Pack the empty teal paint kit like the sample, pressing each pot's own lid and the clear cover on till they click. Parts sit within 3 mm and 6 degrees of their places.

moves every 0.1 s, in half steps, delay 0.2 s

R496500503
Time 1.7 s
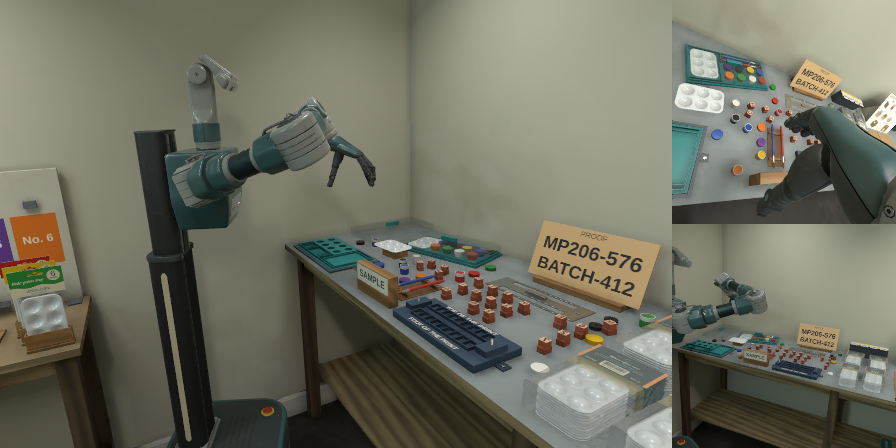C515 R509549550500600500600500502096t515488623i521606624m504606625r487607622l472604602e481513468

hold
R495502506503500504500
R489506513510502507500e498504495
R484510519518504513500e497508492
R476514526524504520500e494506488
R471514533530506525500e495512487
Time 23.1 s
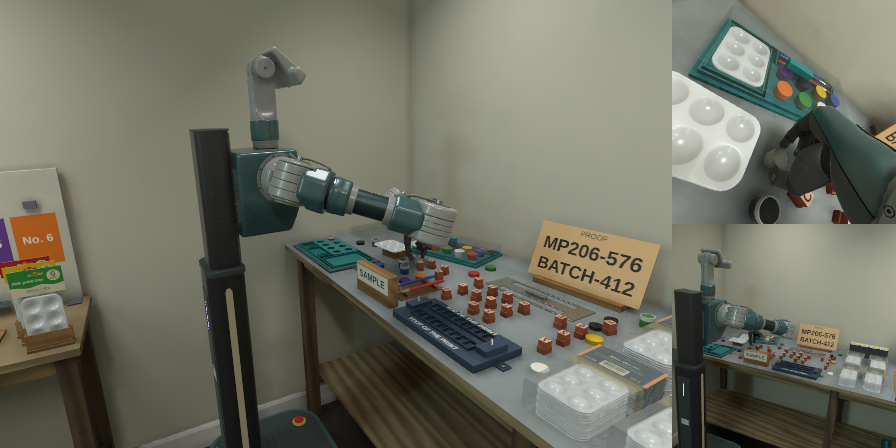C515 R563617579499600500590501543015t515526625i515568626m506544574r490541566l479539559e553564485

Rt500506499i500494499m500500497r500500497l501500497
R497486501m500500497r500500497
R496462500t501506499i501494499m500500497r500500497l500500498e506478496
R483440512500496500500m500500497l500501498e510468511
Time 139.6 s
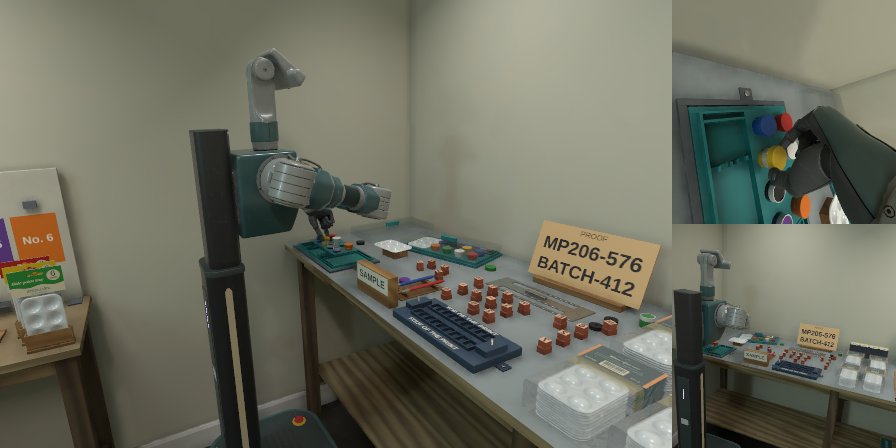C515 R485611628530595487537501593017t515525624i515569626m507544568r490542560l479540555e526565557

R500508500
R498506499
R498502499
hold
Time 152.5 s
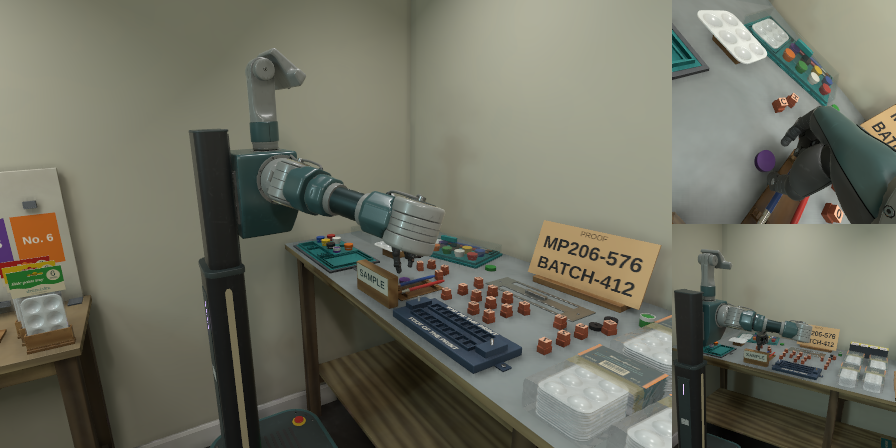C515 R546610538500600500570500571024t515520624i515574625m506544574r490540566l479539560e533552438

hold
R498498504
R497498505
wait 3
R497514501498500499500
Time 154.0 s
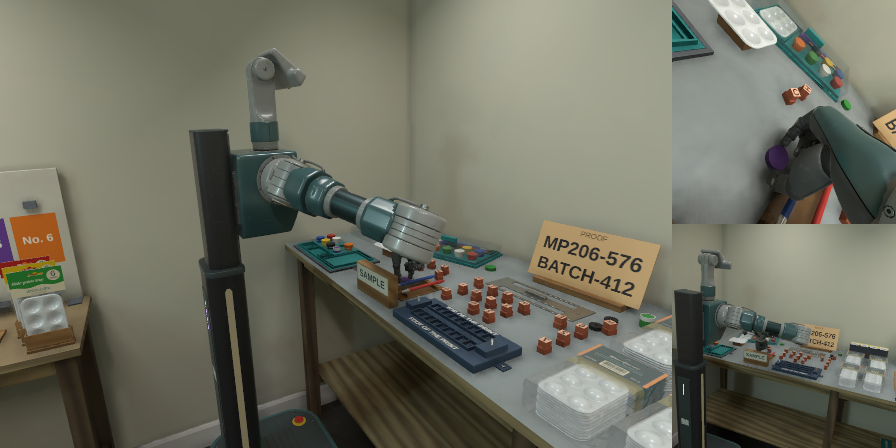C515 R546620539500600500569500572024t515520624i515574625m506544574r490540566l479539560e533556439

hold
Rt500505500i500496500
hold
R497502501
Rt500505500i500496500
Rt500505500
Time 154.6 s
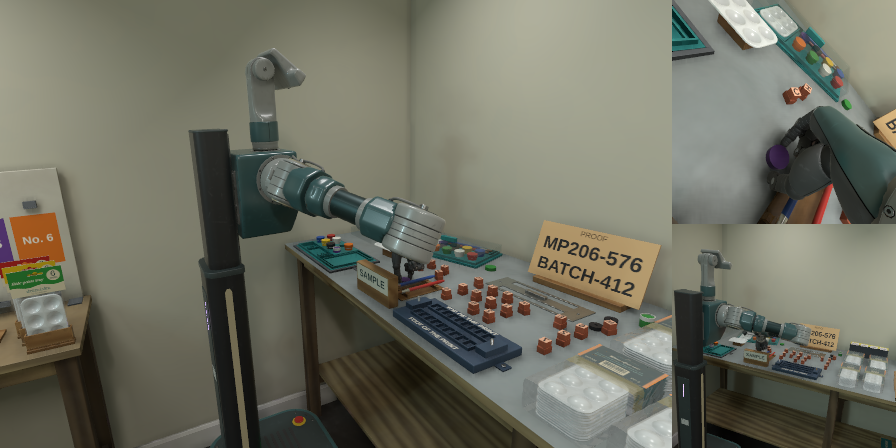C515 R546620538500600499569501572021t515521624i515571625m506544574r490540566l479539560e533556439

Rt500505500i500496500
Rt500502499i500499500
Rt501506499i501495499m500500498r500501498l500500499
R496492505t501507499m500500497r500500497l500500497
R489472510m500500497
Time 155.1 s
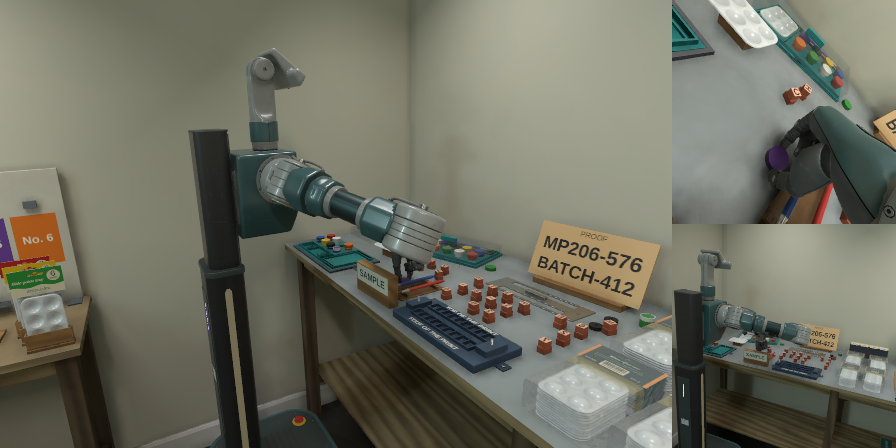C515 R546620539500600499569501572018t515523624i515569625m506544574r490540566l479539560e534556439

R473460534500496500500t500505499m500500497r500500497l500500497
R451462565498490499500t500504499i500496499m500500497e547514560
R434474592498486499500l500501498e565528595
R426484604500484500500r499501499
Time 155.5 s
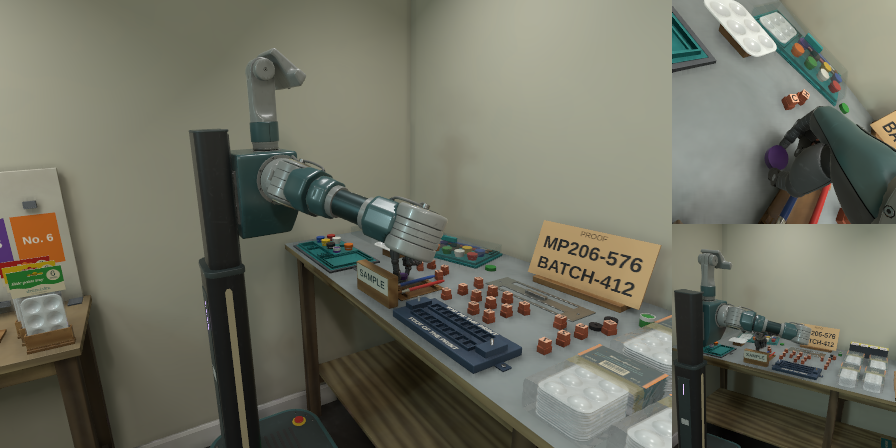C515 R543615543500600499568501573017t515524624i515568625m507544570r491540562l479539556e538557445

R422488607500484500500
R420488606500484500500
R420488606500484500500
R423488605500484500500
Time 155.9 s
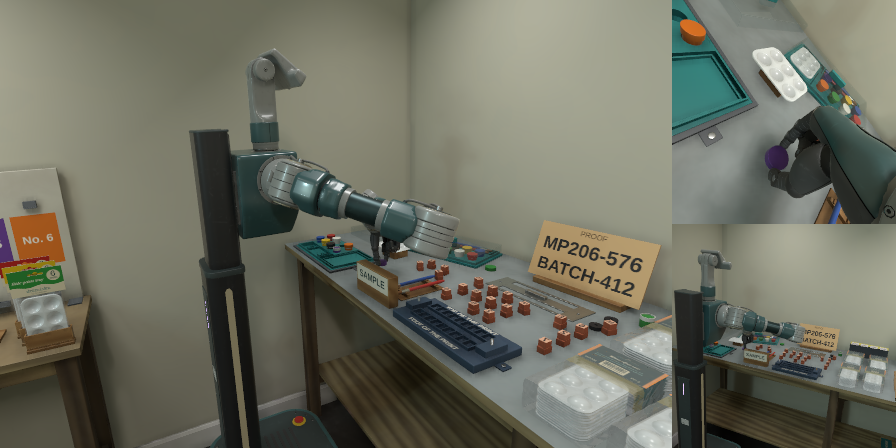C515 R528611563500600499560501580017t515524624i515568625m507544569r490541561l478540555e550565473

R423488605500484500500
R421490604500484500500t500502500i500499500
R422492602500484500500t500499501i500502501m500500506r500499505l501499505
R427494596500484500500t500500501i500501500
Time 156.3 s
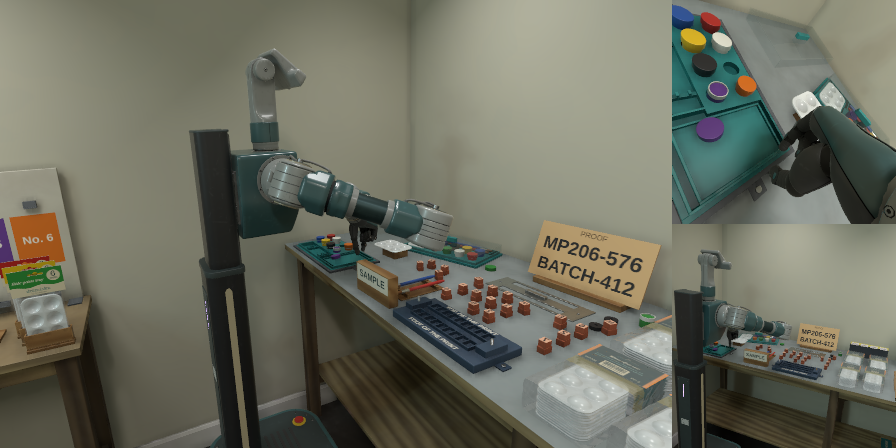C515 R512609585500600499550501586011t515528624i516565624m507544568r490541561l478540555e552569503

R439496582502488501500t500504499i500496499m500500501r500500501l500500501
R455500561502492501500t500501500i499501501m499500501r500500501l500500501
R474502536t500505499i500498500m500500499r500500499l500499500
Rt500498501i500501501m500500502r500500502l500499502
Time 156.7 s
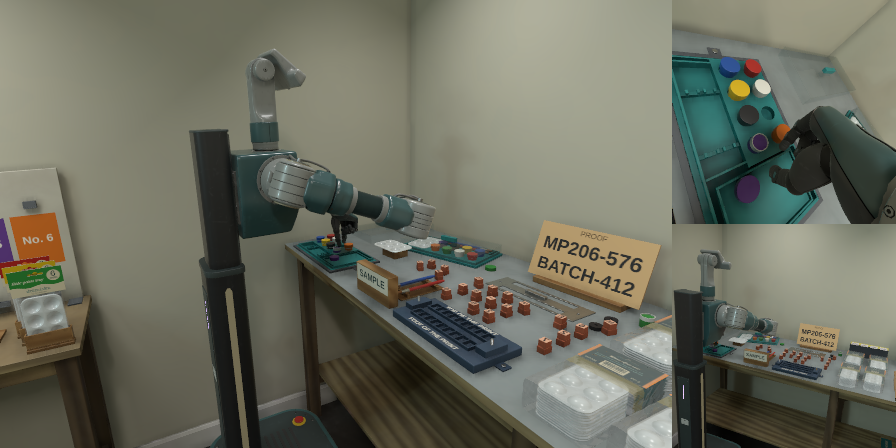C515 R499608603500600499542501591009t515530624i516564624m507543572r490540564l479540558e547569524

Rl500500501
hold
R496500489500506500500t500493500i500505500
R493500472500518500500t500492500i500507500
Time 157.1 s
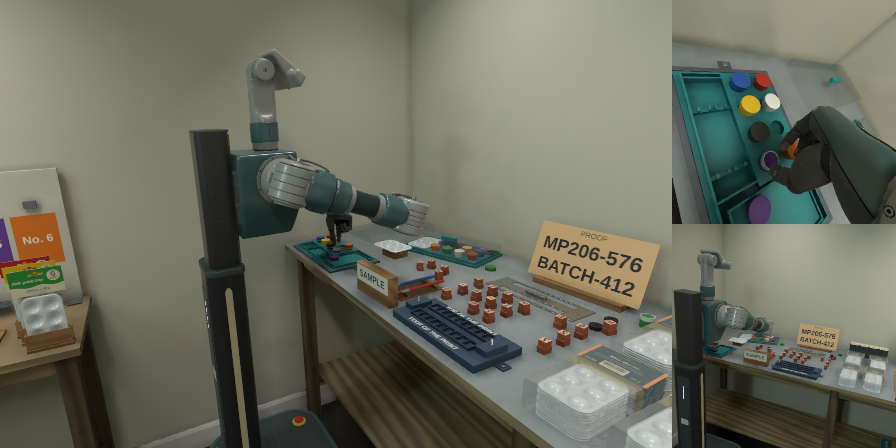C515 R497608606500600499541501591011t515529625i515566626m507543574r490540566l478539560e546570526

R490500451500530500500e500504496
R489502435501540498500e503486504
R488506437501540498500e507474508
R491514454500532500500e506472512
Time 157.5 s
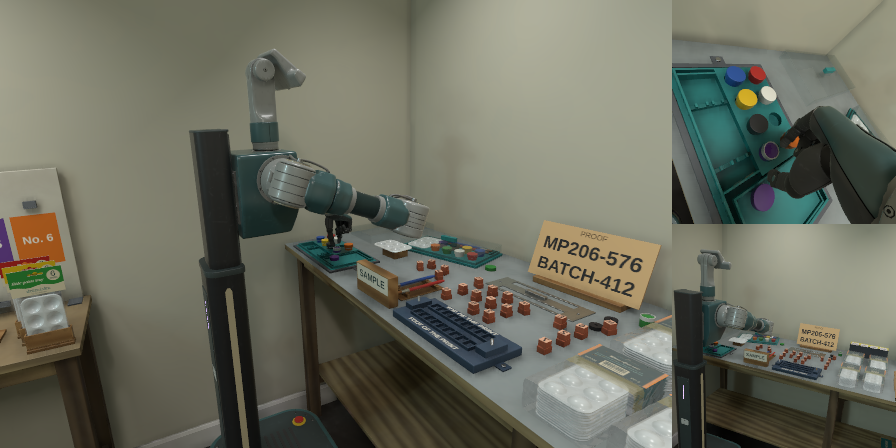C515 R496608599499600499554501584022t515521625i515572626m506543574r490540566l478539560e547570525

R495514473500520500500e505478509
R498508490
R497502496498502499500
hold
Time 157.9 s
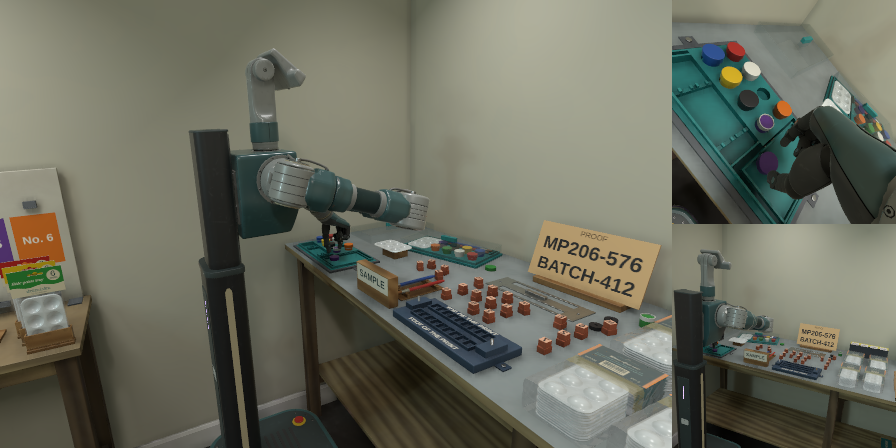C515 R495611590500600501570500572022t515521625i515573626m506543574r490540566l478539560e547565527

hold
R499522502e502492501
R499542502e504488502
R501544503e502492501
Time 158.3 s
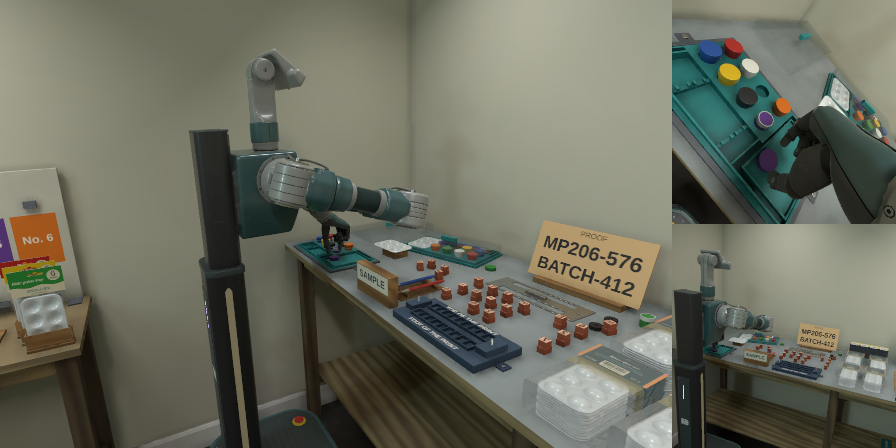C515 R495611590500600500570500572022t515521625i515573626m506543574r490540566l478539560e547565527

R499532502e498504499
R497516501
R496510498
hold
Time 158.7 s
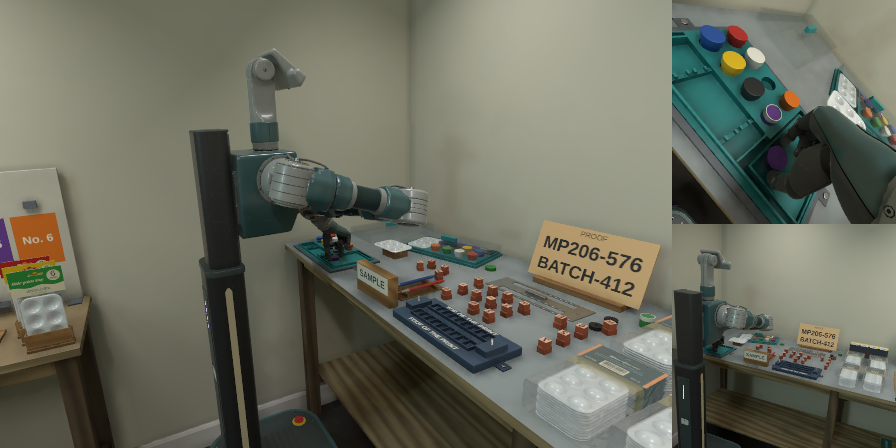C515 R495618591500600500570500572022t515521625i515572626m506543574r490540566l478539560e548564528

hold
R496506498
R496502498
R496500500498506499500i499500500
R493500501498510499500
R493500501498508499500
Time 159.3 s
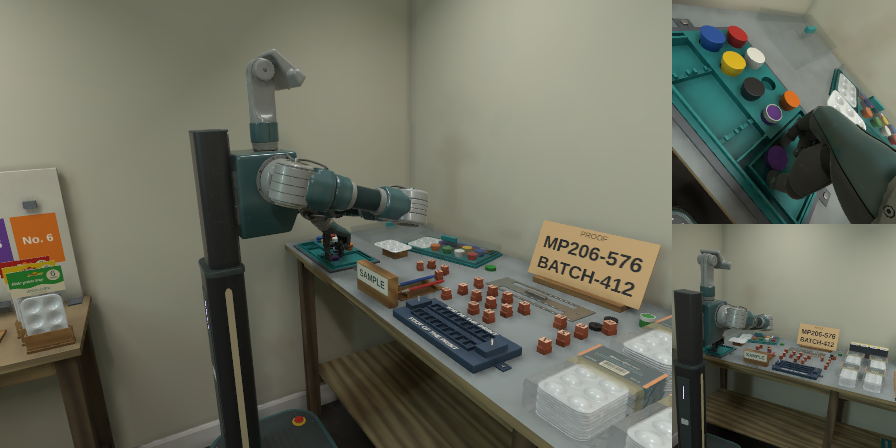C515 R495618590500600500570500571022t515521625i515573626m506543574r490540566l478539560e547564528

hold
hold
hold
hold
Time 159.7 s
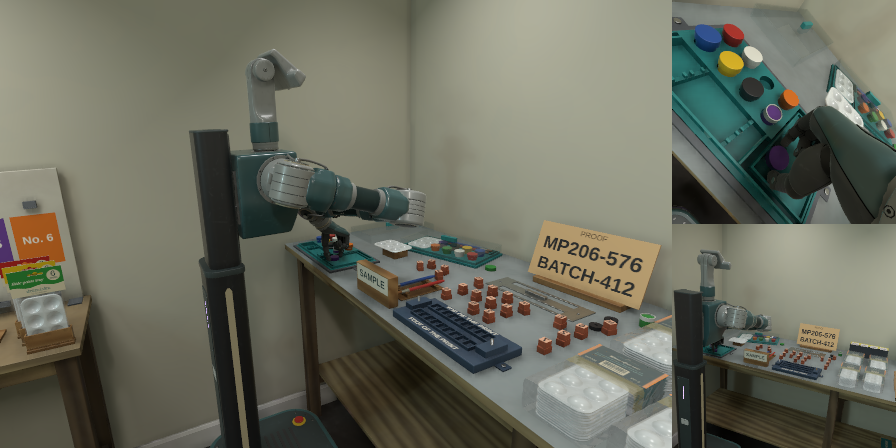C515 R494618590500600499573500568022t515521625i515573625m506543574r490540566l478539560e546565530

R497502501
R498502499i500500499
Ri501500499
Ri501500500
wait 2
Rt500505500i500496500
hold
Rt500506500i500496500
Ri500496500
Rt500503499i500498500r500500499
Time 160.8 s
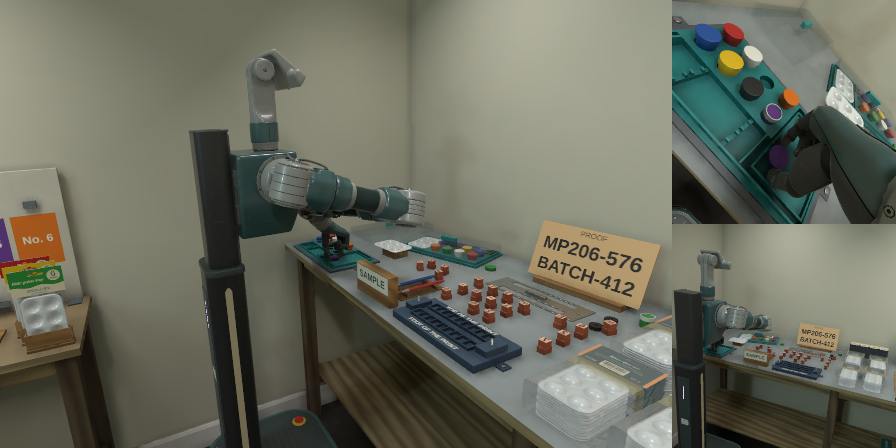C515 R494618590500600499573500568018t515524625i515570625m506543574r490540566l478539560e546565529

Rt500506498i500495499m500500497r500500497l501500498
R499488502500500500500l501500497
R499462502500498500500t500507499i500494499m500500497r500500497e508466506
R502444523500480500500i501494499m500500497r500500497l500500497
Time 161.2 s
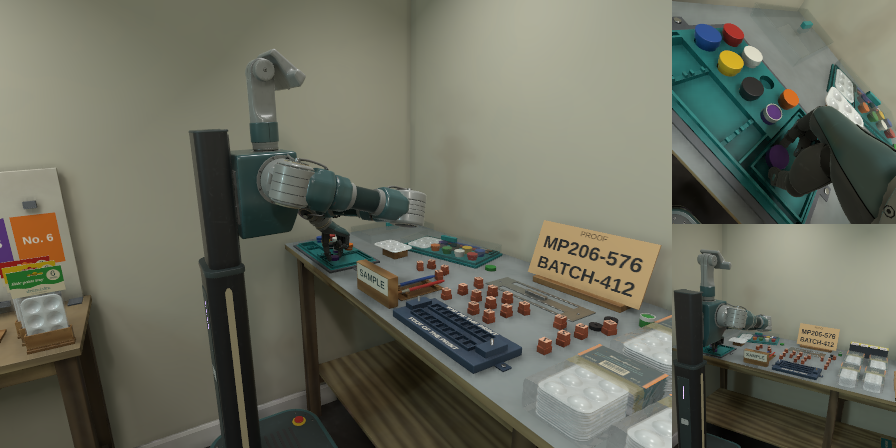C515 R494617590500600499573501568016t515526624i515570625m507543572r490540564l479539558e547565529

R506450556500454500500
R513470575500442500500m500500497r500501498l500501498
R513490570502450501500
R508500548502468501500
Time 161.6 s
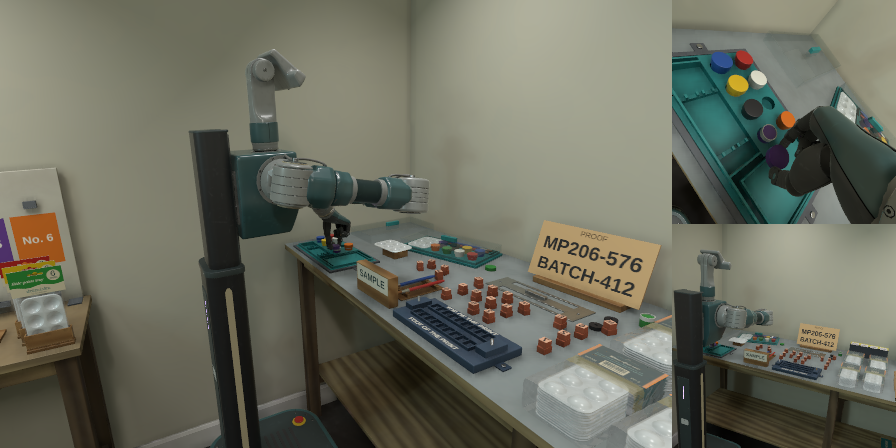C515 R496608599500600499554501584016t515526624i515570625m507543569r490540561l479540555e550553529

R502502523t501506499m500501499r500501498l500501499
hold
hold
hold
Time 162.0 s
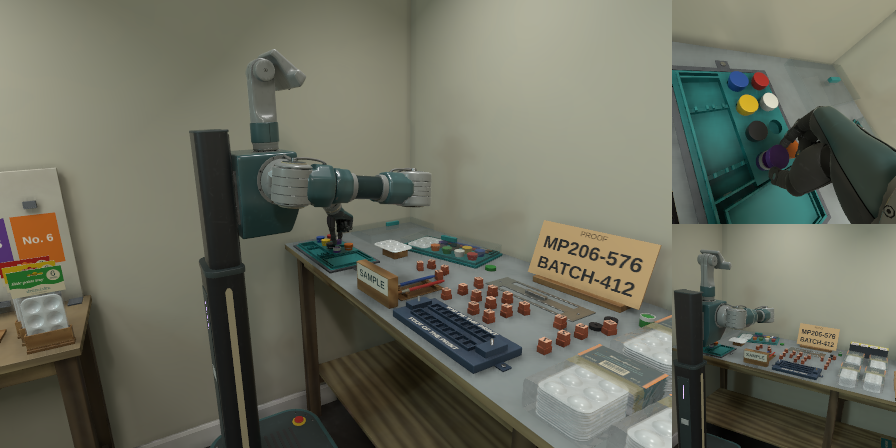C515 R497608606500600499541501591016t515526625i515570625m507544567r490541559l478541554e550551529

R498516499500498500500
R498530499
R498532499
R497522501
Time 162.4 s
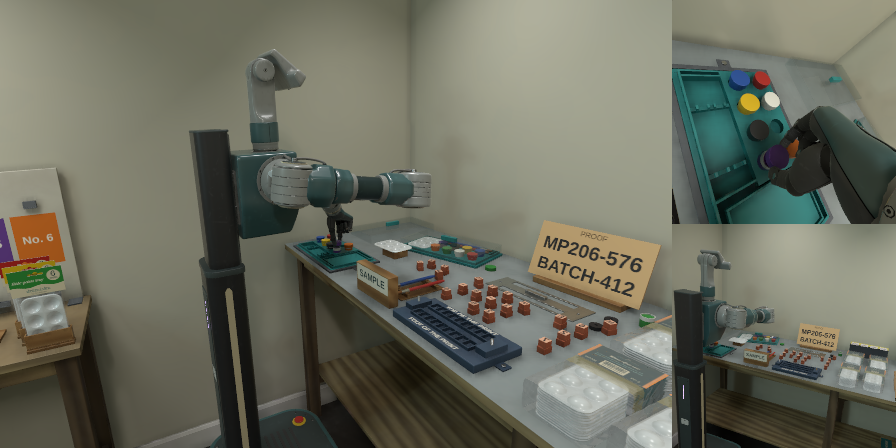C515 R497611605500600499540501592016t515526625i515570625m507544567r490541559l478541554e550553528

R497512501
hold
hold
Rt500503499i500497499
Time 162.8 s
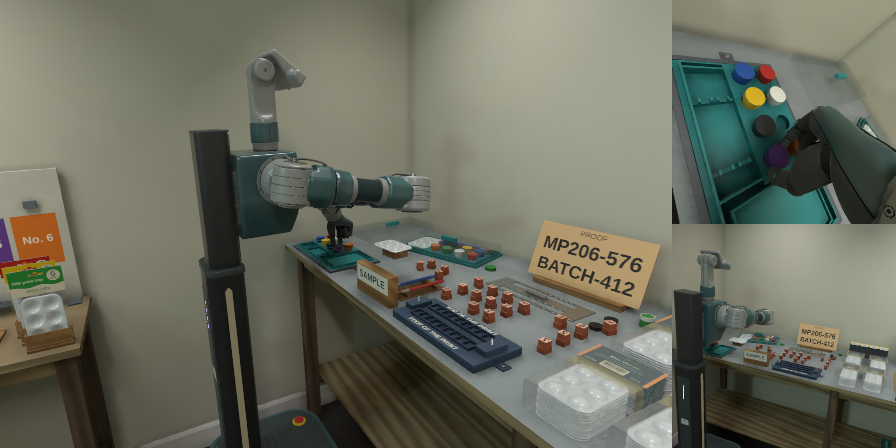C515 R497614606500600500540500591017t515525624i515570625m507544567r490541559l478541554e550555528

Rt500499500i500499500
Ri500501500
Rt500499500i500502500
Rt500498500i500503500
Rt500497500i500503500
Rt500496500m500500502r500500502l500500501
Rm500499504r500499504l501498503
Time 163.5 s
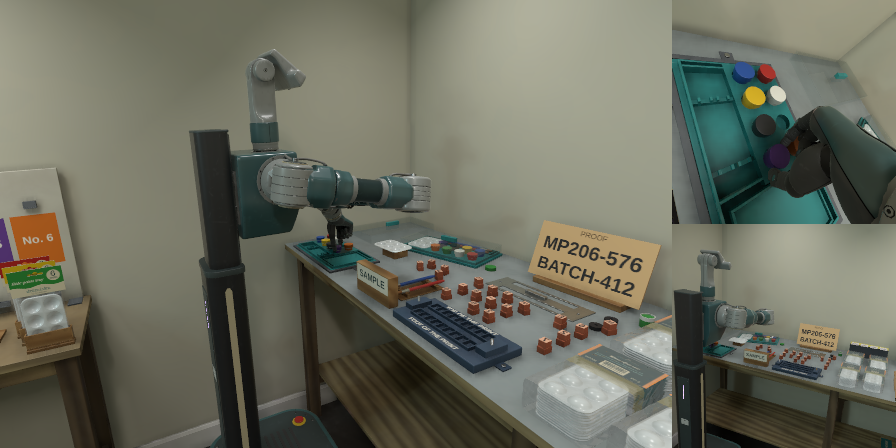C515 R497614606500600499540501591022t515522625i515574625m507544567r490541559l478541554e550555528

Rm500499505r500499505l500499504
Rm500500505r500499504l500499504
R497490501r500500502l500500502
R497470501r500500502
R497446501l501500501
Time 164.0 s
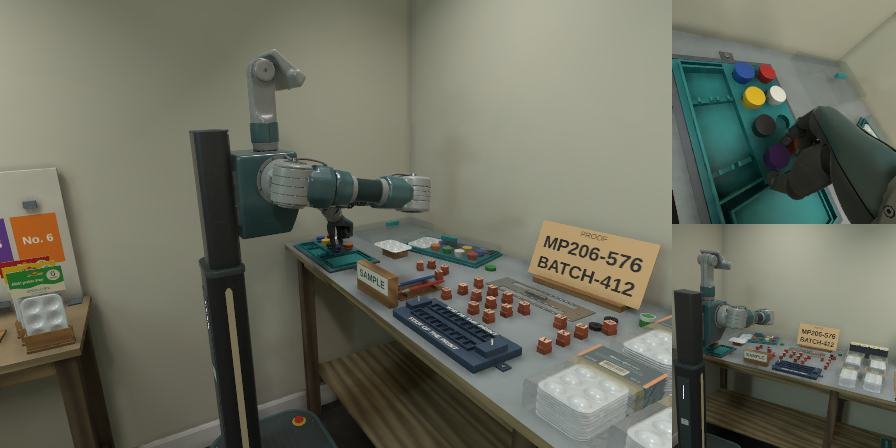C515 R497614606500600499540501591024t515520625i515574625m507544573r490540564l478539558e550555528

R498432499
R498432499
R497444501
R497464501
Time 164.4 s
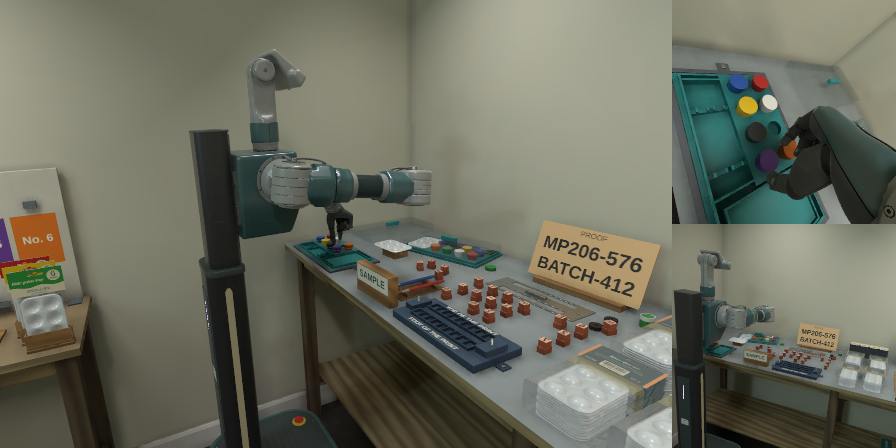C515 R497603605500600500540500591024t515520625i515574625m507544574r490540566l479539559e551547529

R497484501
hold
hold
hold
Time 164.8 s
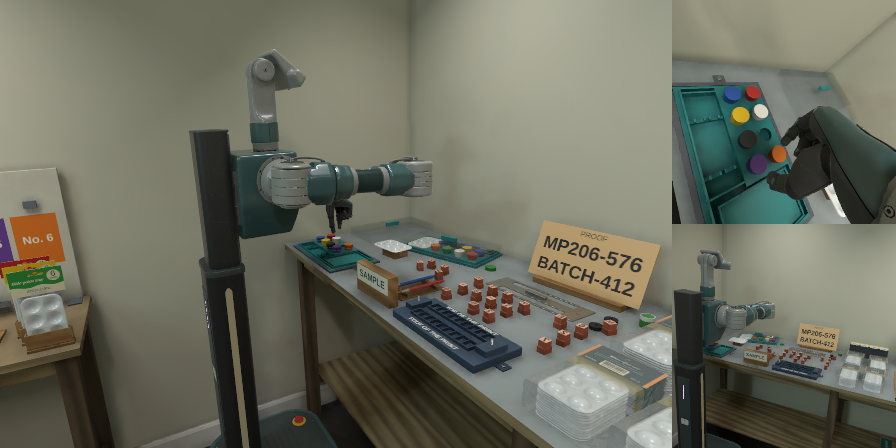C515 R497597605500600499540501591024t515520625i515574625m507544574r490540566l479539559e551544529

R496500500501500503500
R495502497499502506500
R490506493498504513500
R485508490496508518500e502504492
R478510490495510524500e506496487
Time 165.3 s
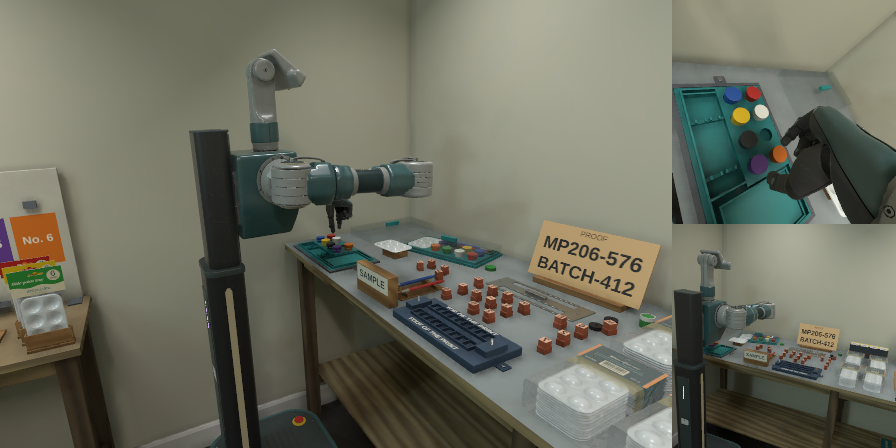C515 R497597605497600499541502591024t515520625i515574625m507544574r490540566l479539559e551545528

R475508488493514532500e504494487
R470508484493518539500e508496479
R467504482489522546500e509494476
R463500480488526552500e508494473
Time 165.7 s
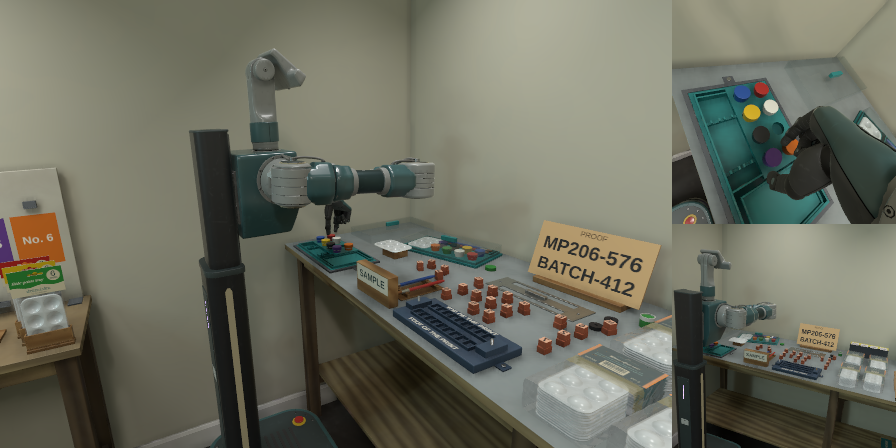C515 R492599602478597496547514587024t515520625i515574625m507544574r490540566l479539559e552544525

R462492482486532557500e511494468
R459482485483538563500e508494470
R459474489481544568500e508492469
R462464495481550573500e508494464
